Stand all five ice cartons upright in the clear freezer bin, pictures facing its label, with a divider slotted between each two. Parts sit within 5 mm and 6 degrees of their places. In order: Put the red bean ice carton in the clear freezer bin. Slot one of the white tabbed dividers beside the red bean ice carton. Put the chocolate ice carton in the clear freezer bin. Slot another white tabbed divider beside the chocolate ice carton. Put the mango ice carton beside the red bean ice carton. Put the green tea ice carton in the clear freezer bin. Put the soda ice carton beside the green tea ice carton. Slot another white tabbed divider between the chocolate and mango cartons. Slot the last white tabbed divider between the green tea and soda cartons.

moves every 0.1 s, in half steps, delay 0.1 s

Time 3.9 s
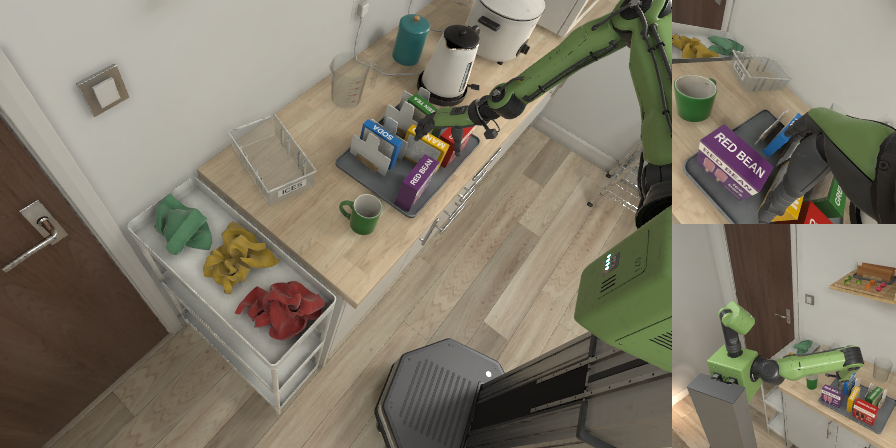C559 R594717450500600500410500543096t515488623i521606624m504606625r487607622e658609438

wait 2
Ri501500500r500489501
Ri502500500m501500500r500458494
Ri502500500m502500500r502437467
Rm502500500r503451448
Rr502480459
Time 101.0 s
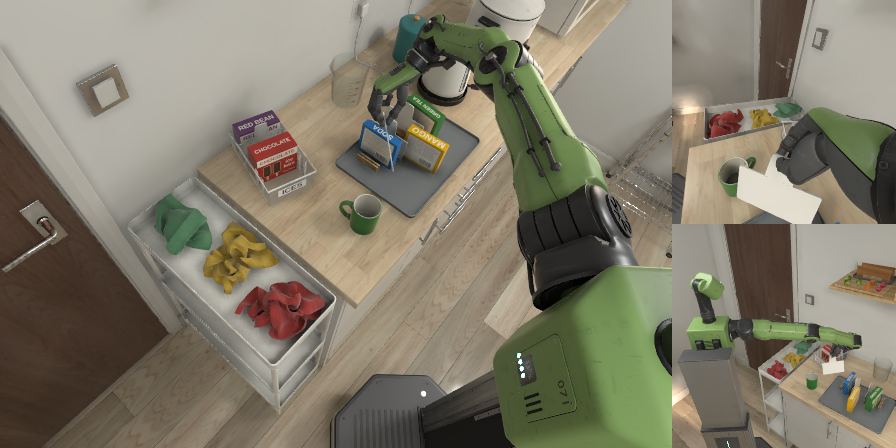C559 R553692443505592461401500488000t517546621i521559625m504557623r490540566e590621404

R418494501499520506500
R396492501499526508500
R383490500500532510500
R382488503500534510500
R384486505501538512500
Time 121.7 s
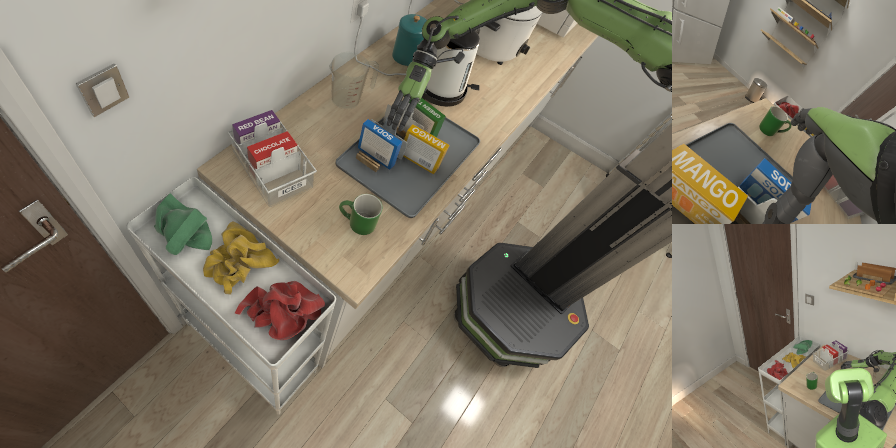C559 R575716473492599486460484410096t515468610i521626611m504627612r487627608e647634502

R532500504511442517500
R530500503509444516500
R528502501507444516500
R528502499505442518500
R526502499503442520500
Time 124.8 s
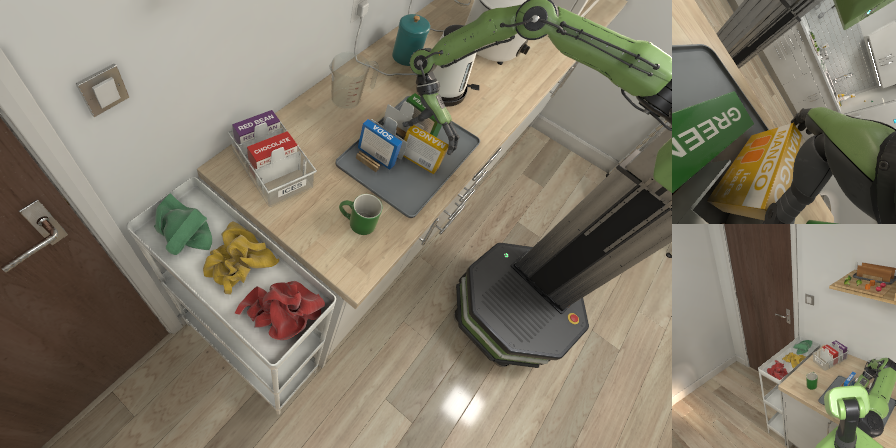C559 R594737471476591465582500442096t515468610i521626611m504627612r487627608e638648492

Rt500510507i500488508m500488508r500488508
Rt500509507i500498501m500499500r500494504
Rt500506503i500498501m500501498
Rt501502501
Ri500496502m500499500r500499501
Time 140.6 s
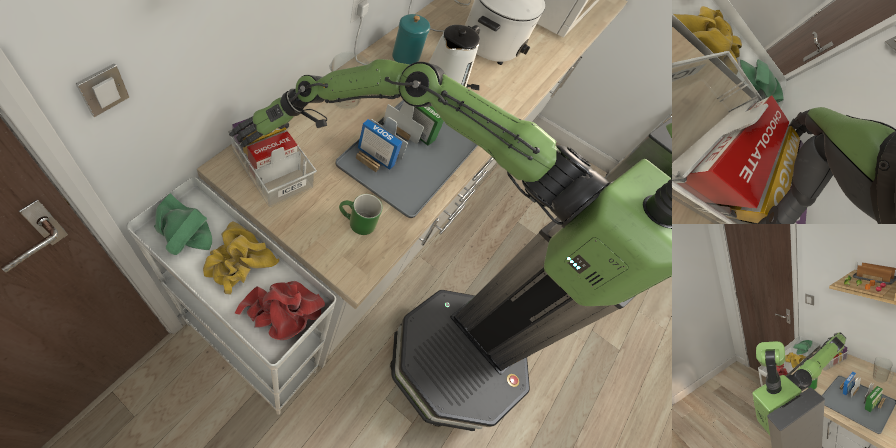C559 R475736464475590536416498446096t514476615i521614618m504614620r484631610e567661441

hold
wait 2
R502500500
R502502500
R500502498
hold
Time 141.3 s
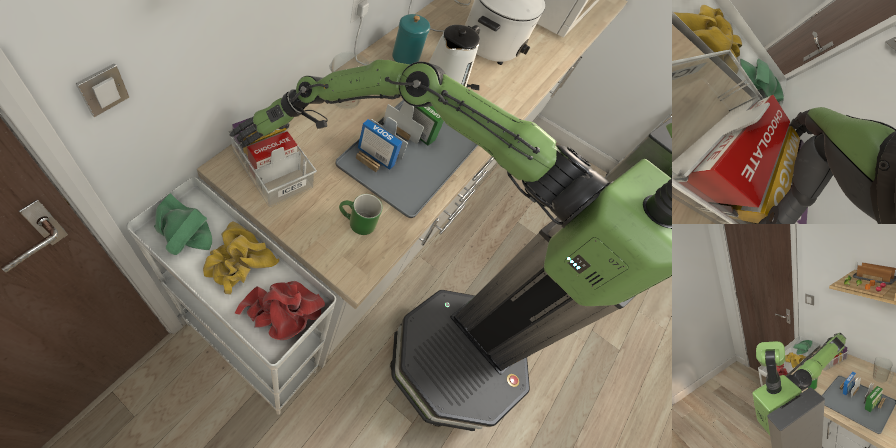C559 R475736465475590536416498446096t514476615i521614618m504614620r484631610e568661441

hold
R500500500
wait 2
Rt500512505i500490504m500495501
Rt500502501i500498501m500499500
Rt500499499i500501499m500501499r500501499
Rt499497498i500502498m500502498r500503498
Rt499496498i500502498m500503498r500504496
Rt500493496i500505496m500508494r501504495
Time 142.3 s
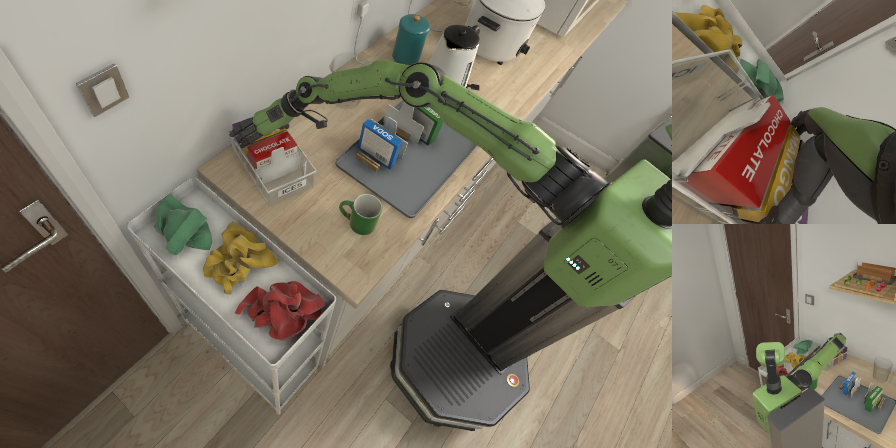C559 R475737465475590536416498446096t514475615i521618616m504617619r484633609e568661441

Rt501491492i500510492m500512491r502504492
Ri500509494m500509493r502501496
Rt501498497i500505497r502496500
Rr501494503
Rr501495503
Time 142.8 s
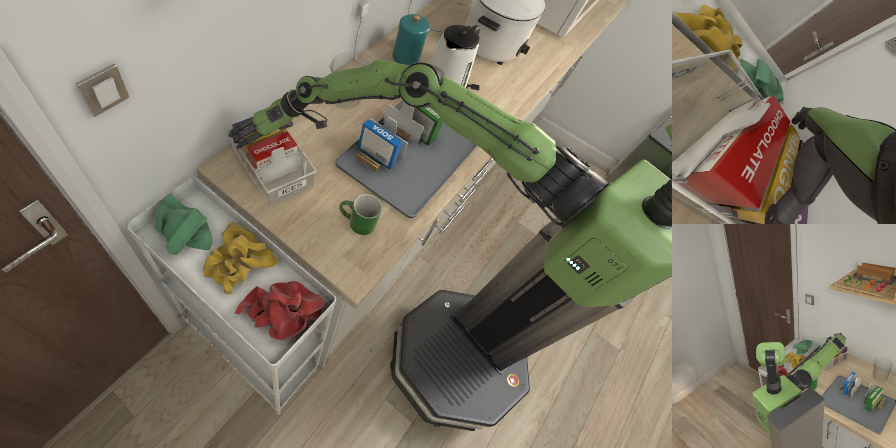C559 R475736464475590536416498446096t515465607i521628608m504629610r487635603e567661441

Rt500500501
Rr500498501
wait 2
R500498500
R500488500e502490502
R500470498e502472502
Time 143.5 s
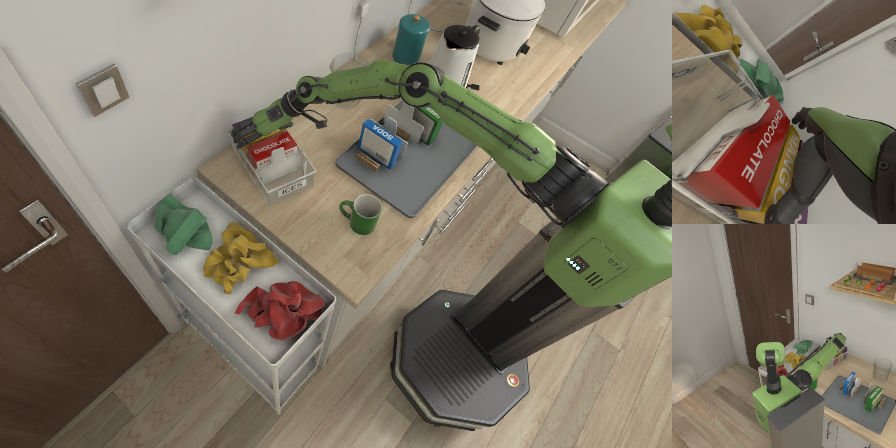C559 R475736465475590536416498446096t515465608i521628608m504629610r487629606e568661441

R502452498e502458502
R502442498e500452500
R502442498e500452500
R502448498e500454500
R504454498e502456502
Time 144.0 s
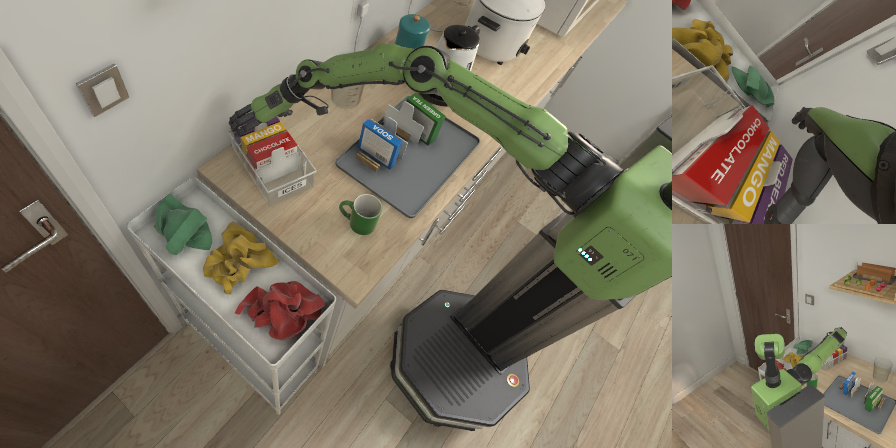C559 R474723465475590535416498445096t515465608i521628608m504629610r487629606e567651441

R504460498e502456504
R504472498e504466504
hold
hold
hold
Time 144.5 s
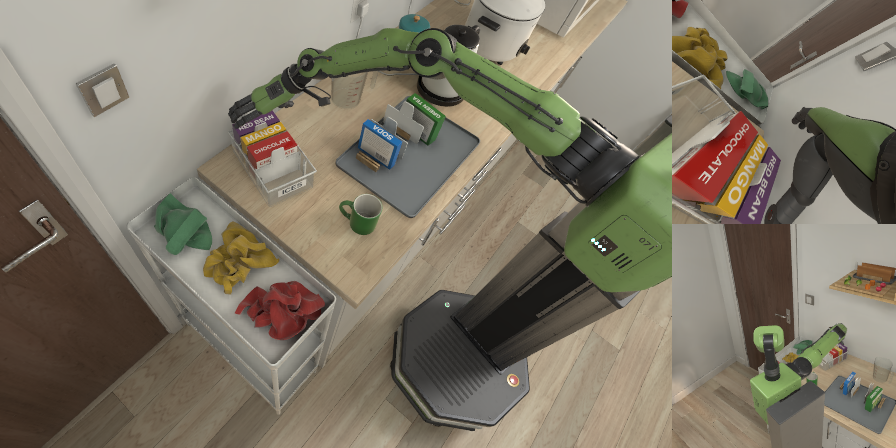C559 R475717464475590536416498446096t515465608i521628608m504629610r487629606e568641441

hold
hold
B500500503
B500500515
B500500534
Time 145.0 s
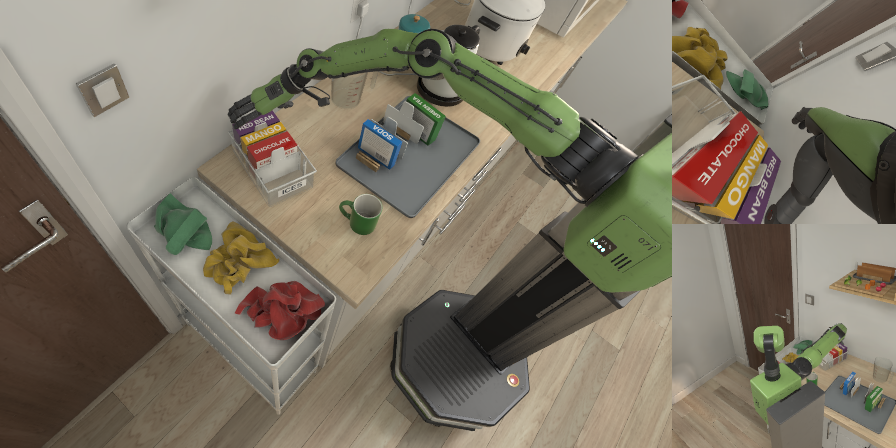C559 R474717464474590535416498445096t515465608i521628608m504629610r487629606e568642441

R498498494500498500500 B500500551
R496498492 B500500558
B500500554
B500500541
B500500522
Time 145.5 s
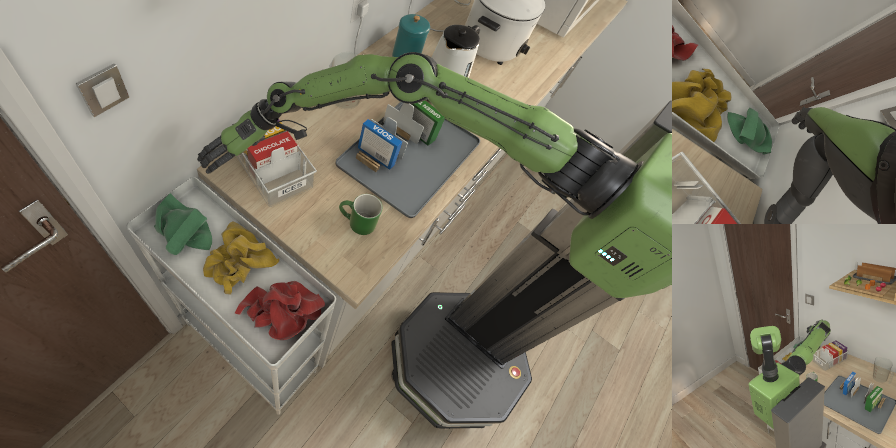C559 R459716426468590530428498431096t515465608i521628608m504629610r487629606e556641423

R501500506 B497500506
R501500506 B492500499
B484500499
B477500500
B469500501
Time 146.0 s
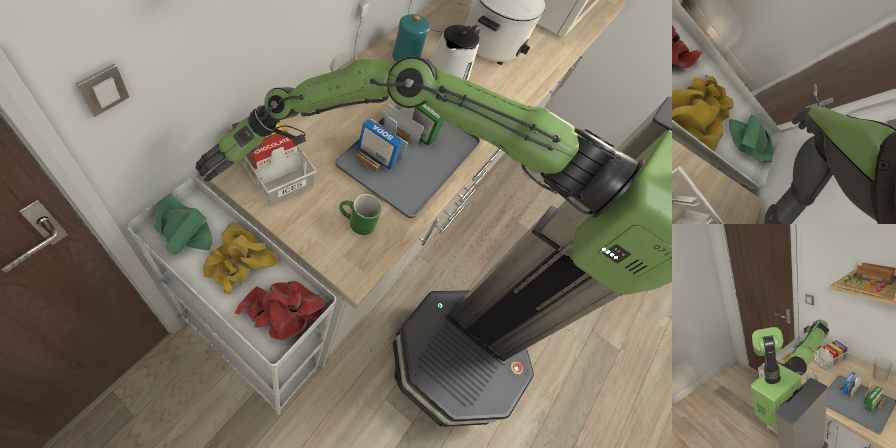C559 R460717425468590529430498429096t515465608i521628608m504629610r487629606e556642421

B462500501
B455500502
B449500502
B444500503
B439500503
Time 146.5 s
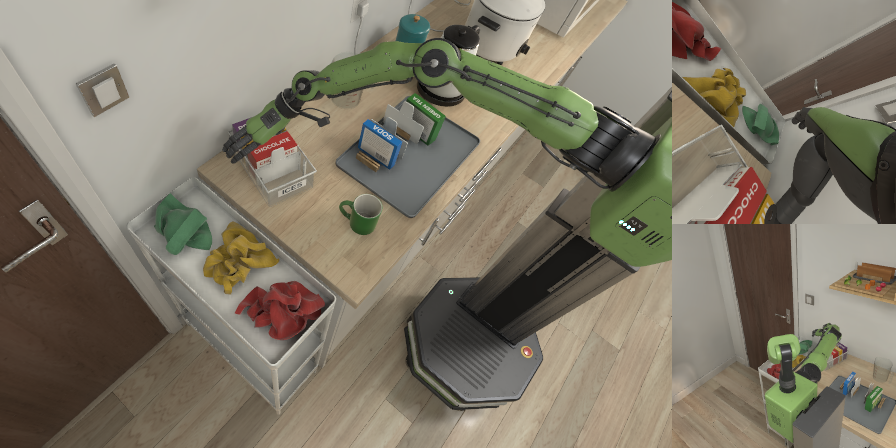C559 R475717441468590529430498429096t515465608i521628608m504629610r487629606e569642436

B435500503
B431500503
B428500503
B426500503
B425500503
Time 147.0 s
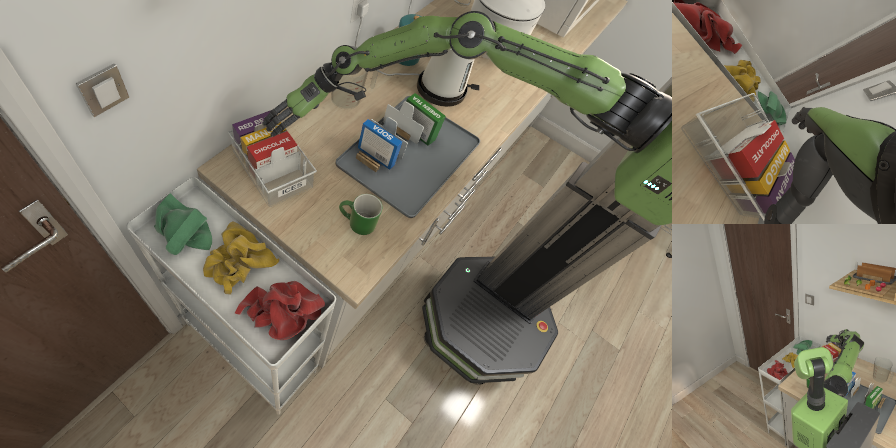C559 R498717466467590529431498428096t515465608i521628608m504629610r487629606e591642461

B426500504
B426499504
B427499503
B430500501
B432500500
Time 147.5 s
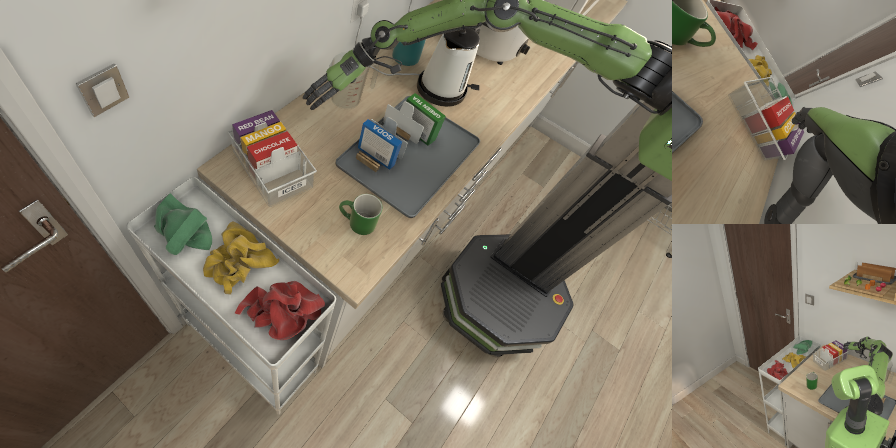C559 R522716492467590528432498427096t515465608i521628608m504629610r487629606e616642489

B436500502
B440500503
B446500502
B451500502
B458500502
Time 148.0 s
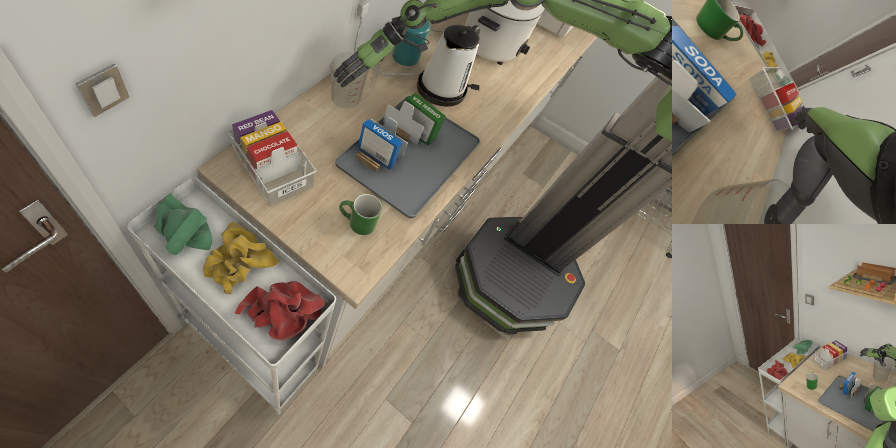C559 R543716516467590528432497427096t515465608i521628608m504629610r487629606e637642513

B464500502
B471500502
B479500501
B487500500
hold
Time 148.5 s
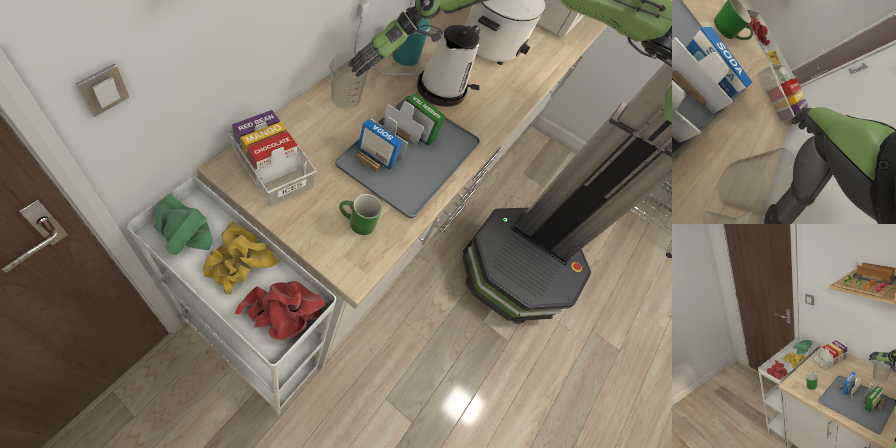C559 R553716527466590528432497426096t515465608i521628608m504629610r487629606e648642526

hold
hold
hold
hold
hold
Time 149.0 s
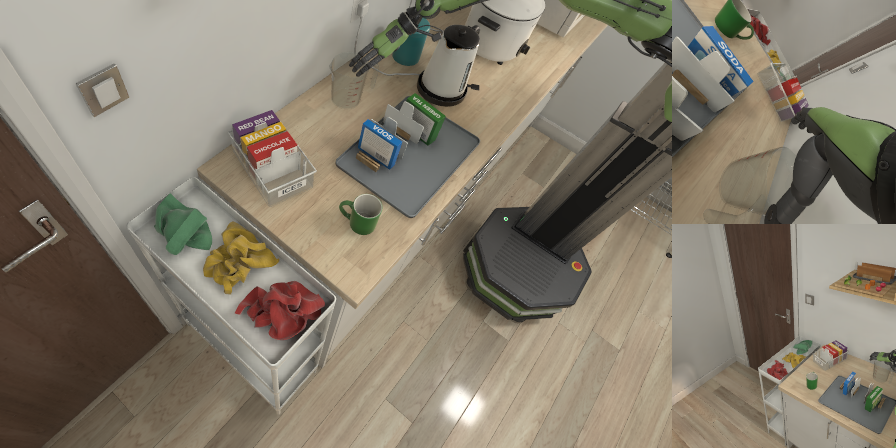C559 R553717527467590528432498426096t515465608i521628608m504629610r487629606e649642527

hold
hold
R508500492499490498500t500502502i500498502m500497502r500498502
R518500484499476498500t500503502i500498501m500499501
R535502474497458495500t500502502i500498502m500498502
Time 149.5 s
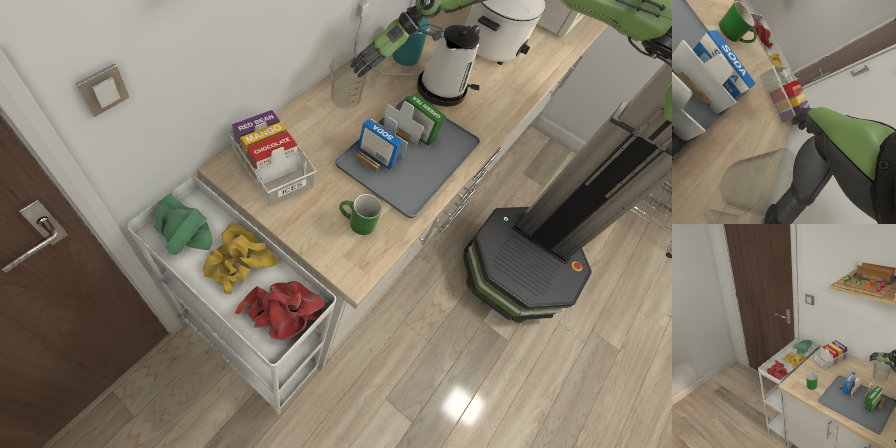C559 R554717526466590526436498423096t515466609i521627609m504628611r487628607e649642528

R550506465496446493500t500503502i500498501m500499500
R560512459496440491500t500500501i500500501m500499501
R565514461499438489500
R571512464499438489500t500499499
R572510466499438489500
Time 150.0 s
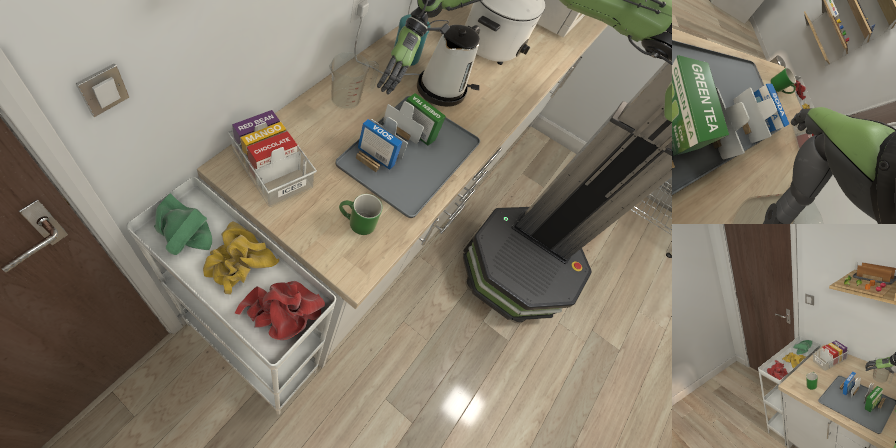C559 R567719516464593506481499402096t515468611i521626611m504626612r487627608e651644532

R574508469500438490500
R571506470503438488500
R568502474503440488500
R565498473505440489500
R558498473506440491500
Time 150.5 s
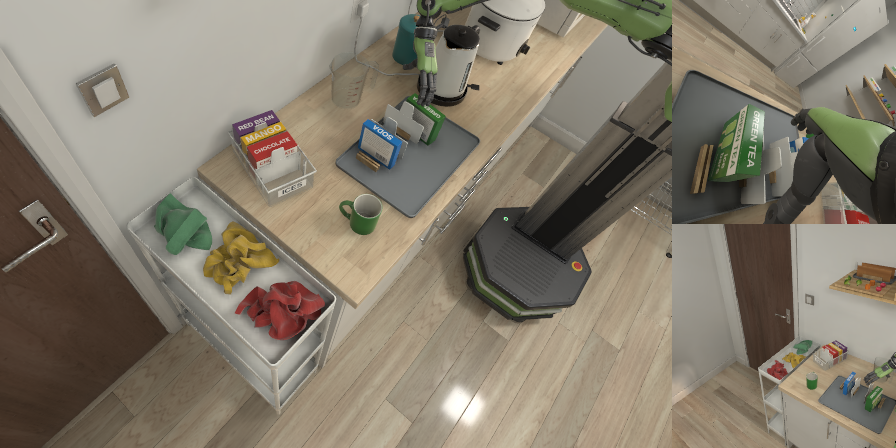C559 R585721508474596490536499407096t515468610i521626611m504626612r487627608e650643530

R550498471506442491500
R537498476506456493500
R522500485503472495500
R510500492502486499500
hold
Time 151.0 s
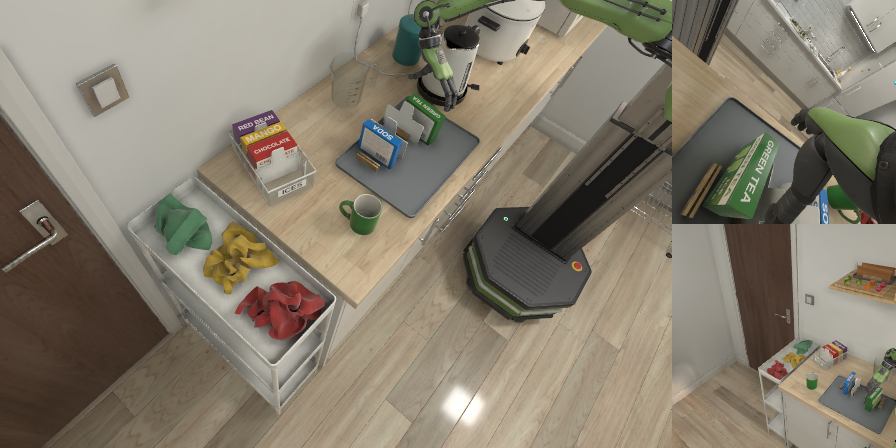C559 R595721502485598486569500428096t515468610i521626611m504626612r487627608e646640521

hold
hold
R502500500
R502508500e500510502
R502524500e500526502
R500542500e500538502
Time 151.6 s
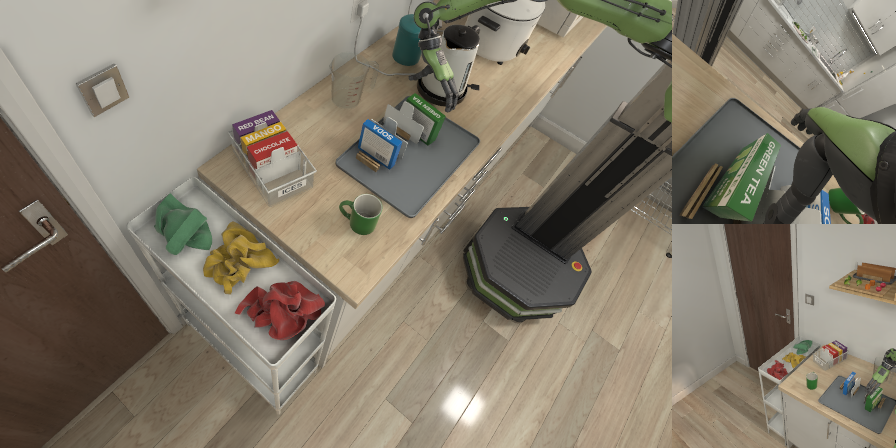C559 R596722502485598486570500428096t515468610i521626611m504626612r487627608e645640520

R498552500e500546502
R498554500e500548502
R500548500e500546500
R500540500e500544500
R498524500e500536500
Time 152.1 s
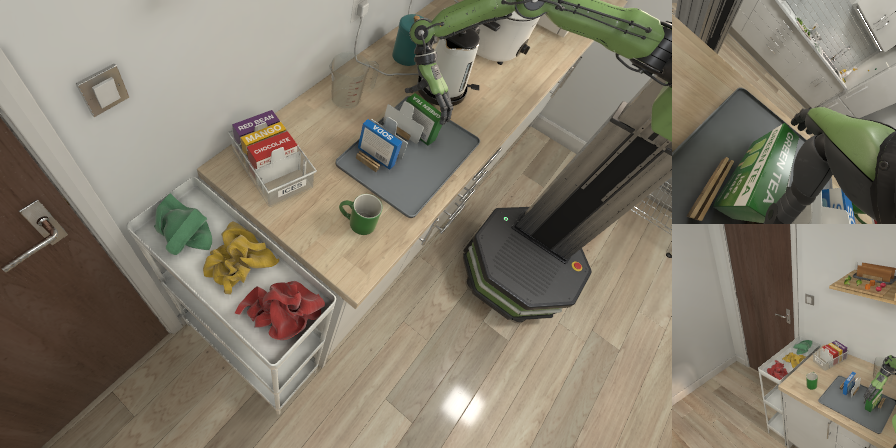C559 R596735502484598486569501428096t515468610i521626611m504626612r487627608e645652520

hold
R500500498
R502498499500500500500
hold
hold
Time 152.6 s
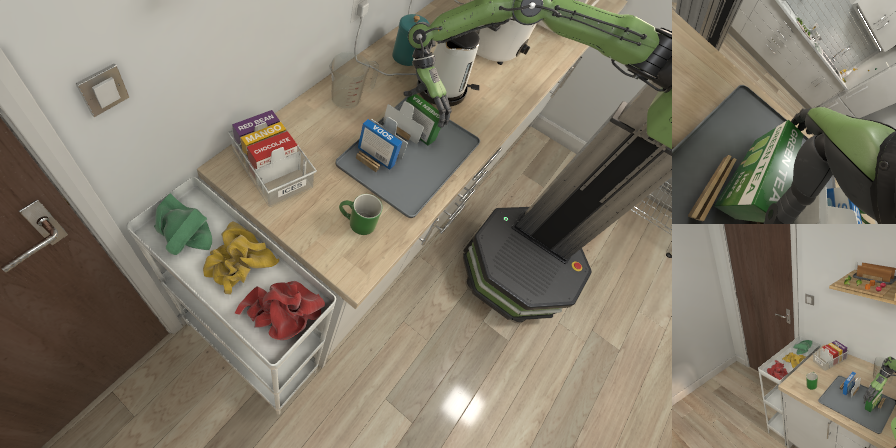C559 R596737502485598486570500428096t515468610i521626611m504626612r487627608e645656520

Rt500507505i500492505m500492506r500492506
Rt500511508m500488508r500488509
Rt500510507i500493505m500495504r500494504
Rt501500501i499500500r500495503
Rt501505502i499493503m500497500
Rt501517507i499485506m500491502
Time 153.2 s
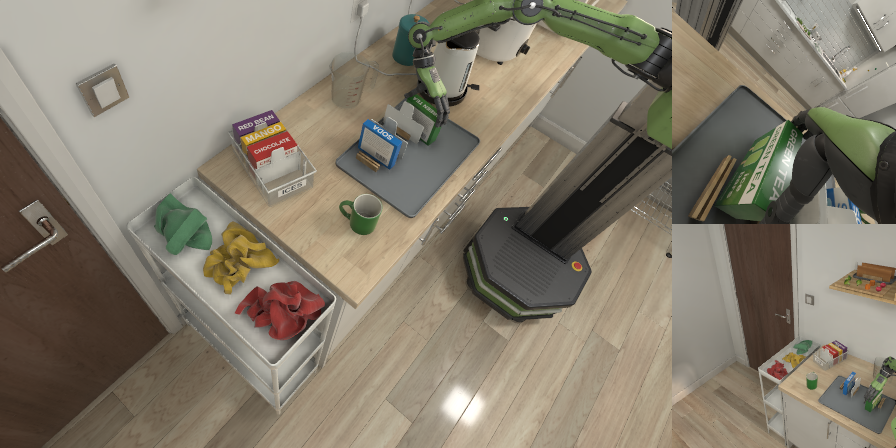C559 R596737502485598486569500428096t515473615i521622615m504620617r487618615e645656520

Rt501530510i500479507m500488502
hold
R500502500t501532509i500479508m500487504r500497502
Rm500487504
Ri499479507m500486504
Rt500526507m500487503
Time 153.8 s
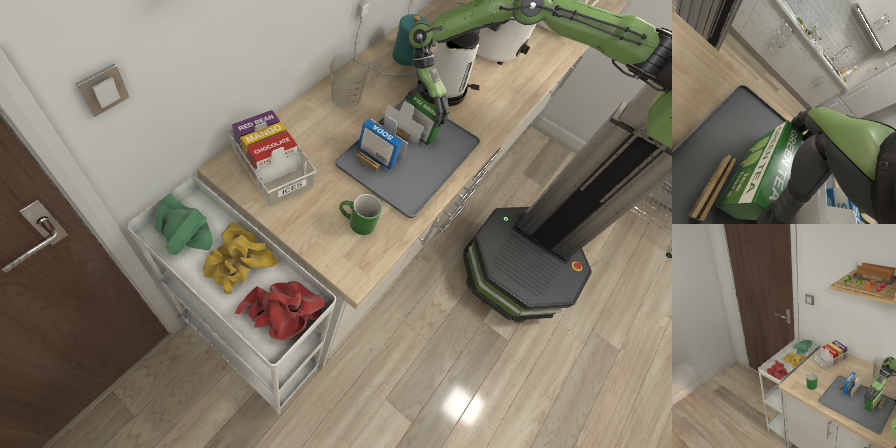C559 R596737502485598486570500428096t515479618i521617617m505616619r487613618e645656520

Rt499522506i500481506m500488503
Rt499520506i500484506m500489503
Rt499518506m500490503
Rt499516505i500486505m500491502
Rt499515505i500487505m500492502
Rt499514504i501488505
Rt499513504m500493502
Rt498512504i501489505
Rt498510504
R498500500t498508503m500493502
R498492500t498508503i500489505e500490500
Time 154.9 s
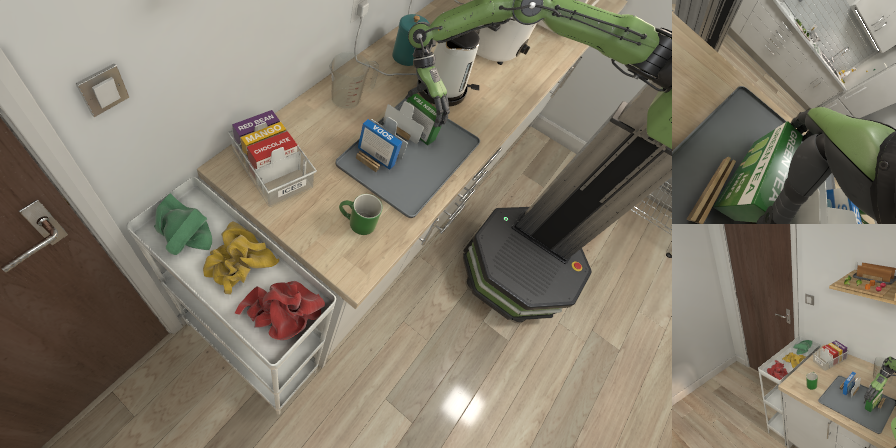C559 R596737502486598485569499428096t515478617i521617617m504616619r487612618e645656520

R498480501t498507503i500490504m500494502e500478500
R500466500t498506502e500464500
R500452498i500491503m500495501e500456498
R502440499t499505501i500492503e499452498
R502440500e500452498
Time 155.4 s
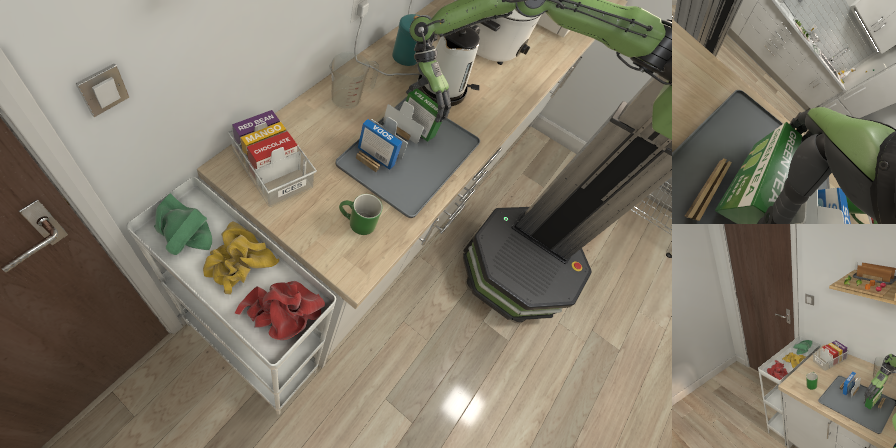C559 R596731502485598485569500428096t514477617i522617617m505616620r487612618e645649520

R502444500e500452500
R502448499t498504501i499490504m499493502e500454500
R502450499e500454500
R504452499e500454500
R504450499e500454500
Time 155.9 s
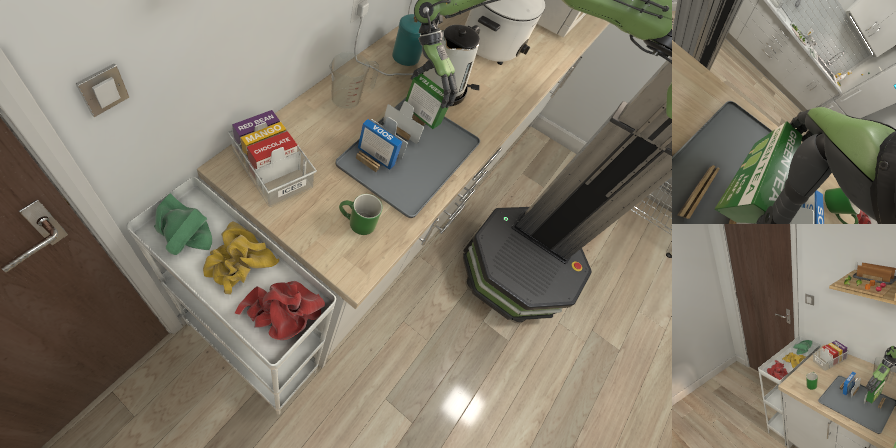C559 R595716502486598485570499428096t515479617i521617617m504616620r487612618e645637520

R502450499e500454500
R502450500e500454500
R502450500e500454500
R504450499e500454500
R504452499e500454500
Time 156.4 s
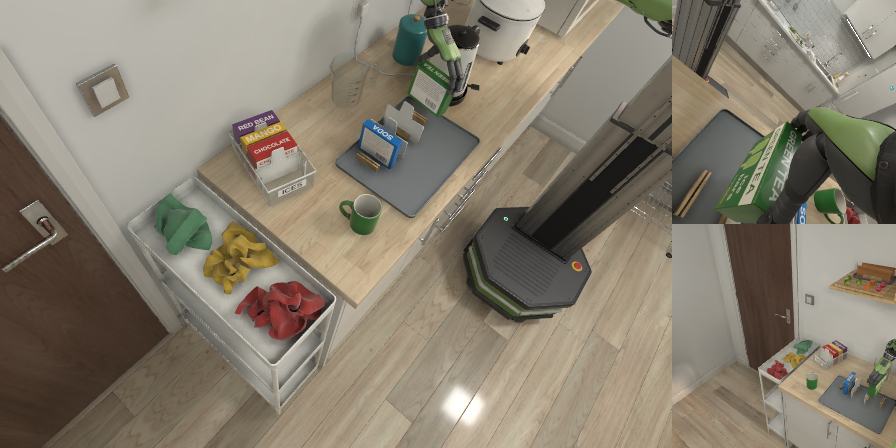C559 R595704502486598485570499428096t515479617i521617617m504616620r487612618e645624520

R504458499e500456500
R502470500e500462502
R502484500
hold
hold
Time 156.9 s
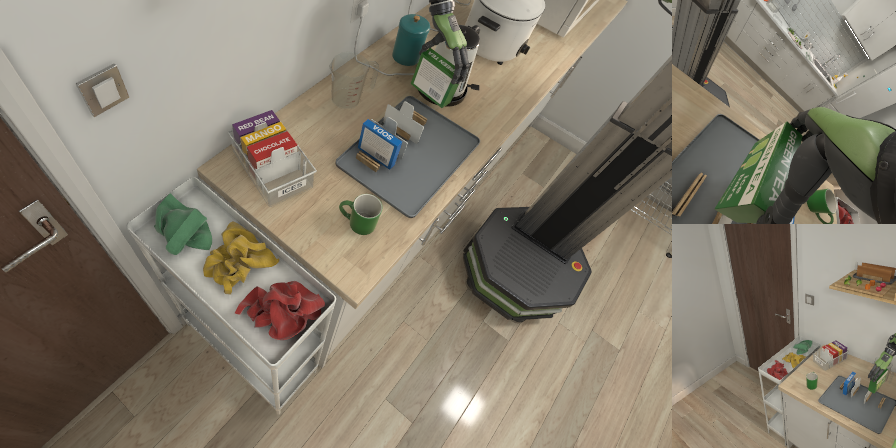C559 R596695502485598486570500428096t515479617i521617617m504616620r487612618e645614520

hold
hold
Rt497503501i500489505m501493502
B503500500
B510500500
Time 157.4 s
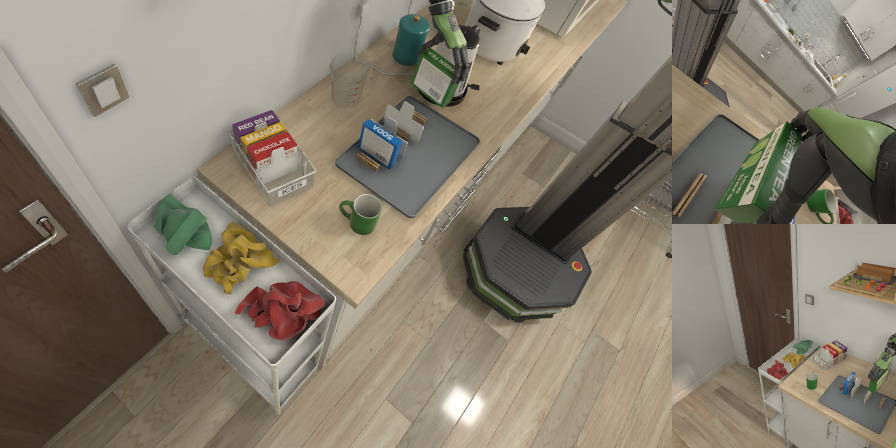C559 R596695502485598486570500428096t514478617i522617617m505616620r487612618e645614520

B520500499
Rt499502500i499491503 B531500498
Rm499494501 B541500498
Rt499501500 B549500497
Rt498502501i500489505 B556500497
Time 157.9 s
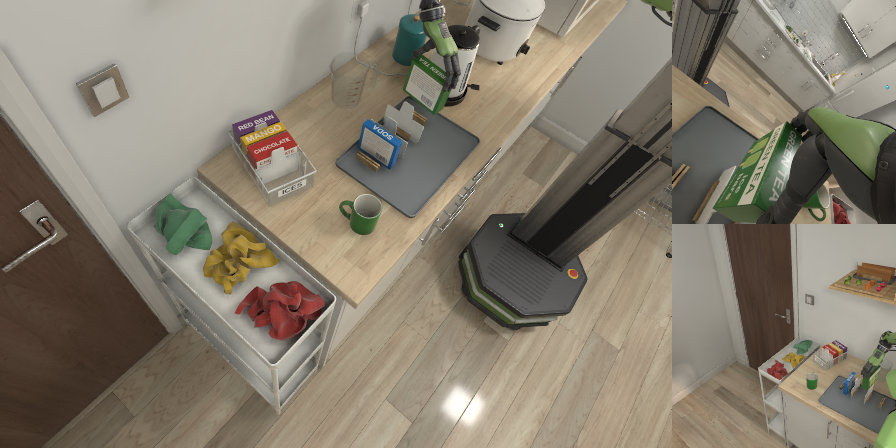C559 R587695492485598485569500428096t515478617i521617617m505616620r487612618e638614511

Rt497505502i500487505m500492502 B562500496
Rt497507502 B567500496
R499498496t498506502 B569500496
Rt499505502 B570500496
Rt499504501i499489504m500493502 B570500496
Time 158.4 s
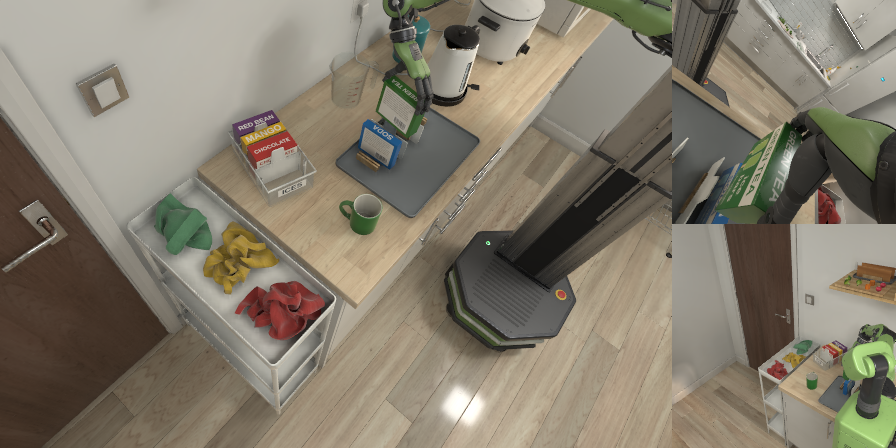C559 R565695468485598486568500427096t514478617i522617617m505615620r487612618e617614488

B569500496
Rt498504501 B566500497
Rt498503501i499490504 B560500497
B553500497
B546500497
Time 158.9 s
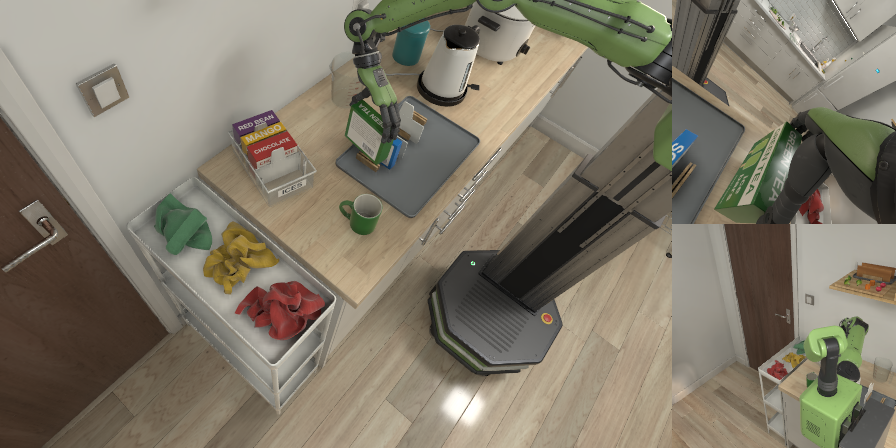C559 R543696443485598486568500426096t515478617i522617617m505616620r487612618e595614462

B537500498
B528500498
B517500499
Rt499502500 B507500500
hold
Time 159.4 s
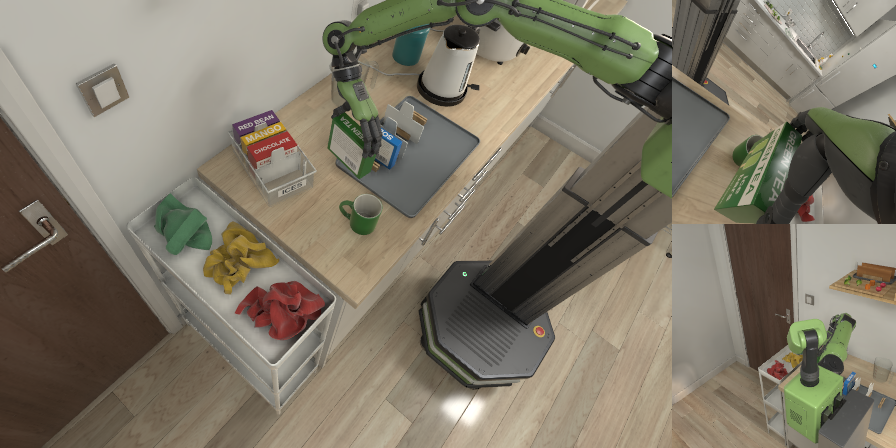C559 R533696433485598486567500426096t515478617i521617617m505616620r487612618e584614450

Ri500489504
Rt497503501
Rt497504502i500488505
Ri500487505
Ri499488505
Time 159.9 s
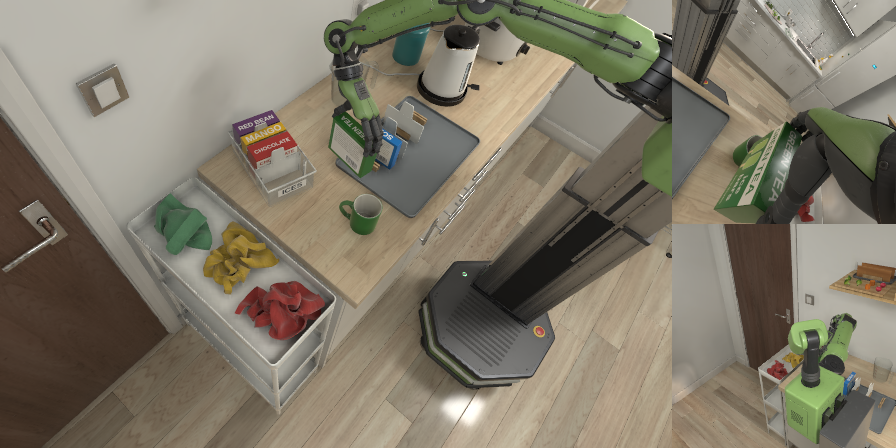C559 R533695433485598486567500426096t515478617i522617617m505615620r487612618e584614450

Ri499489504
hold
Rt499504501i499490504m500494501
hold
R498498500500506500500
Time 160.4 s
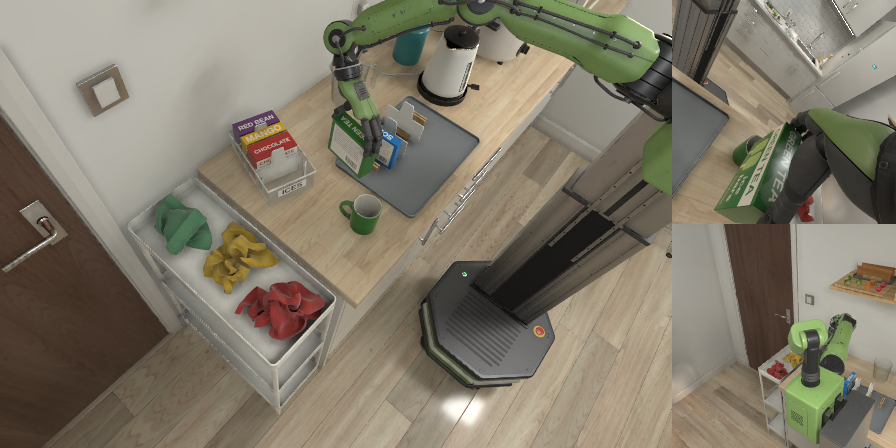C559 R533695433485598486567500426096t515477617i522617618m505615620r487612618e584614450

R491494502500516500500t498503501
R480492506500532500500i500490504
R468490507500548500500
R458490505500558498500
R452488504500560498500
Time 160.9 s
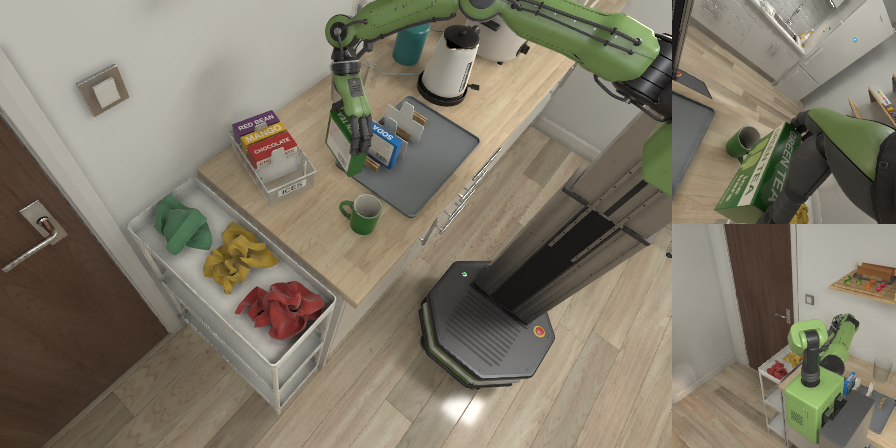C559 R528694434482598491545500411096t515477617i522617617m505615620r487612618e585615453

R448488503500562500500
R444488502500562500500
R444486502498562500500
R442486504498560500500
R440484503498560500500
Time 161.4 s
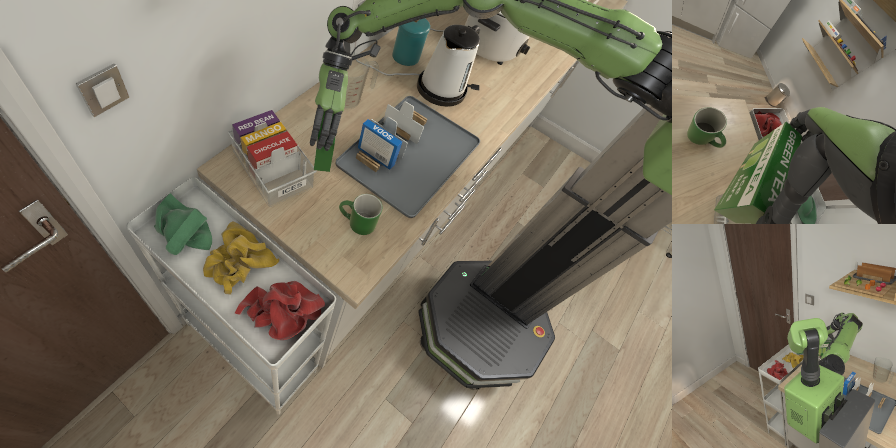C559 R514691436481598501490499401096t515477617i522617617m505615620r487612618e587614456

R440486501500560500500
R443488500500562500500
R447492501500562500500
R451498500498560502500
R455506499498560502500
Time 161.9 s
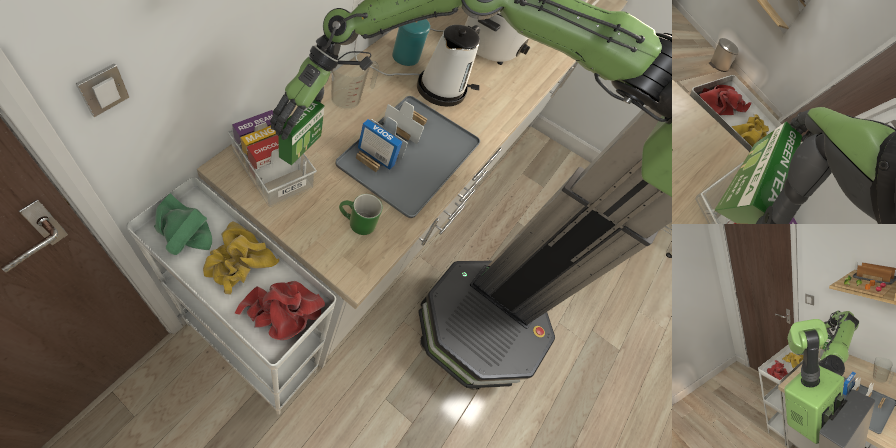C559 R499689437485598510439499421096t515477617i522617617m505615620r487612618e585612452

R466514497500550500500
R476514497500536500500
R488510497500520502500
R496502499500508502500
hold
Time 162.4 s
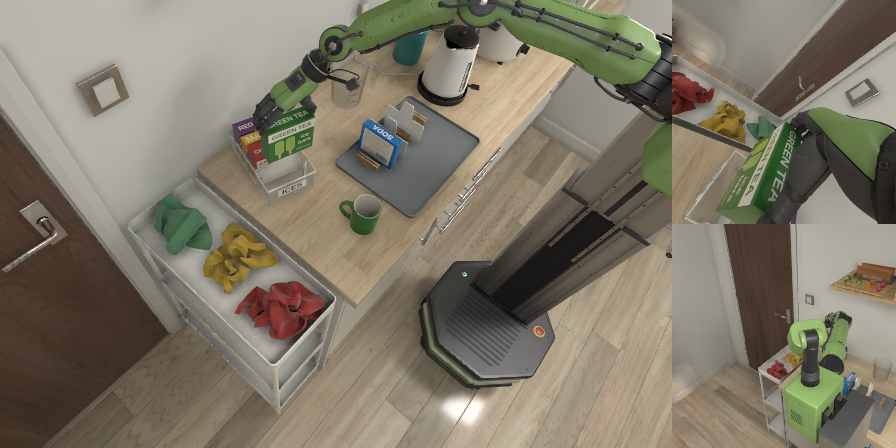C559 R492692437488598513416497446096t515477617i522617617m505615620r487612618e582612445

Rt499502500i499489504
hold
hold
Rt498504501i499488504m500493502
R502500498t497505502i499487505m500492502
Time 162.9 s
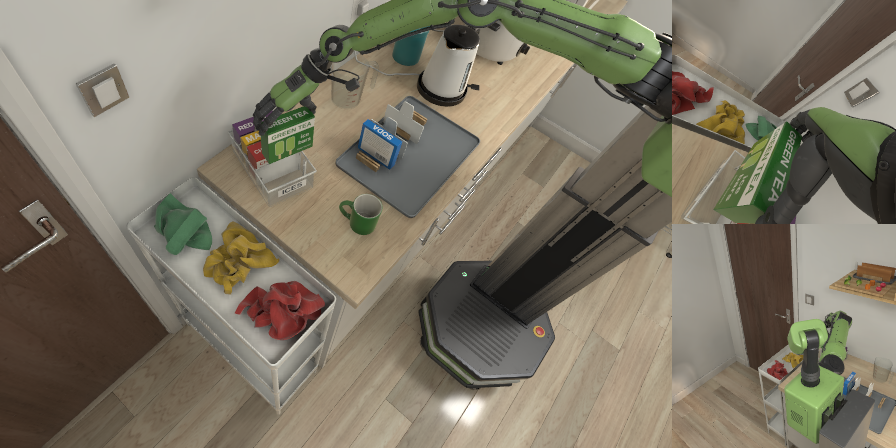C559 R492692437488598514416497446096t516478617i522617617m505615620r487612618e582612445

R502510498t497506502e500512500
R502524500t498505502e500528500
R500536500e500540500
R498546500t499504501i499488504m500493502e498544498
R498552500t498504501i499489504e498546498
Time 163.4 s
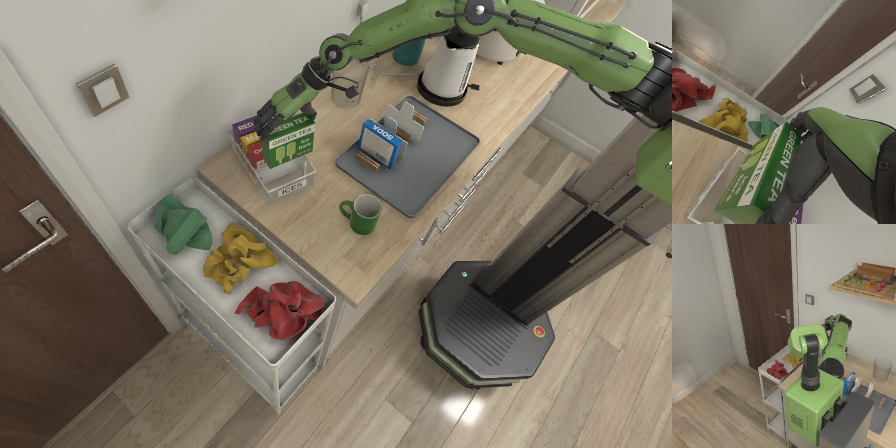C559 R493698437488598514416497446096t515478617i522616618m505615620r487612618e582616445

R500552500t498503501e498548498
R498548500e500546498
R498548500e500546498
R498546500m500494501e500546500
R498546500e500546500
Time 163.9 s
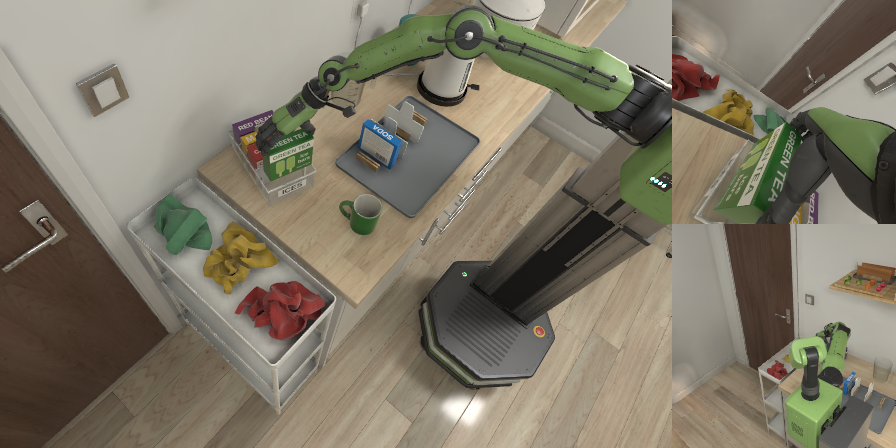C559 R493712437488598514416497446096t515477617i522616617m505615620r487612618e582629444

R498546500e500546500
R498544500e500546500
R498544500e500546500
R498544500e500546500
R498542500e500546500
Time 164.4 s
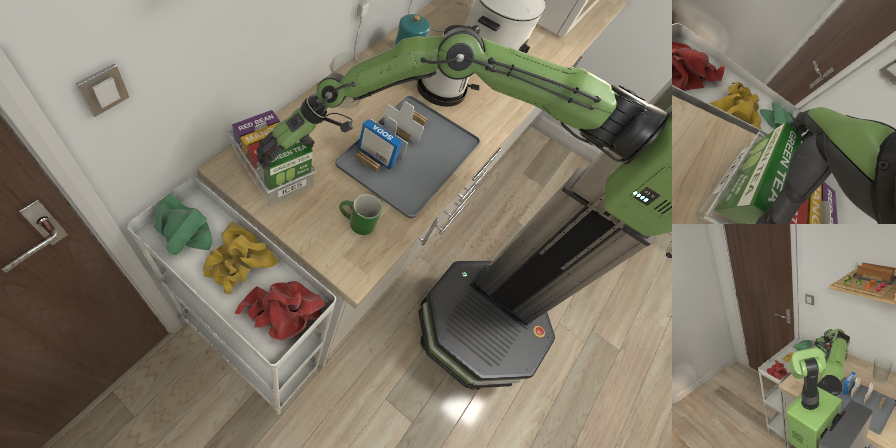C559 R493724437488598514416497446096t515477617i522616617m505615620r487612618e582641444

R498534500e500544500
R500522500e500532500
R500508500e500514500
R502500498
hold
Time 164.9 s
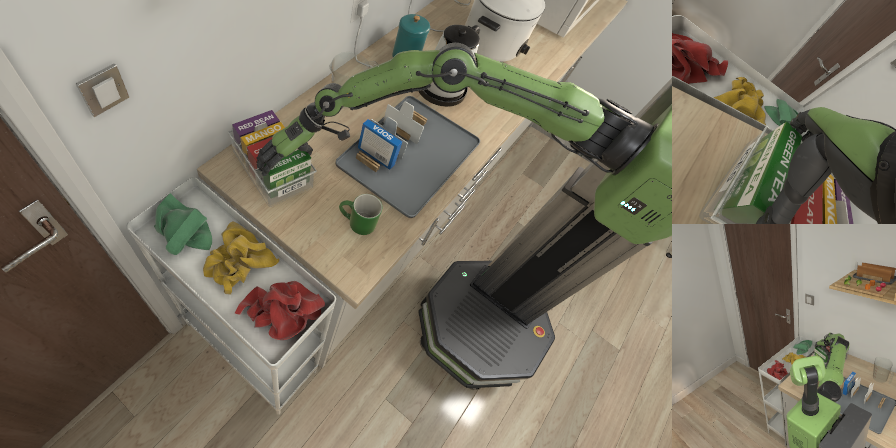C559 R492731437488598513416497446096t515477617i522616617m505615620r487612618e582651445

hold
hold
R503502497
R505504495
hold
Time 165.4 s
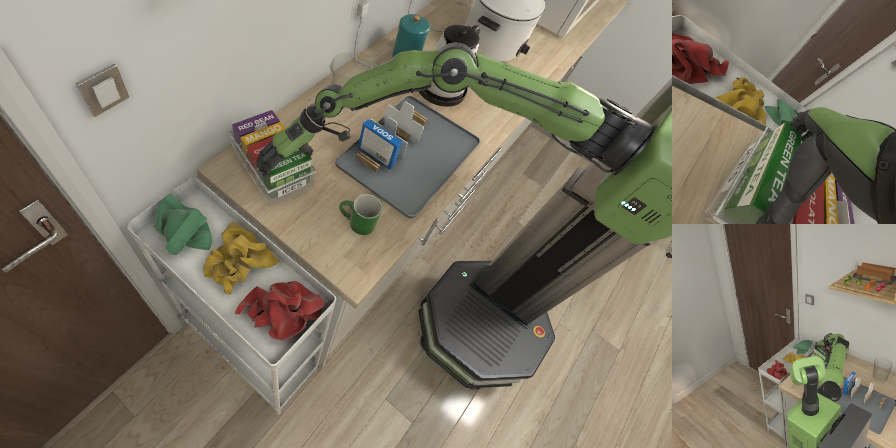C559 R493731436488598513416497446096t515477617i522616617m505615620r487612618e582650445

hold
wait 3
R500502498
R500514498e498516498
R500526498e500530498
R500530500e500534500
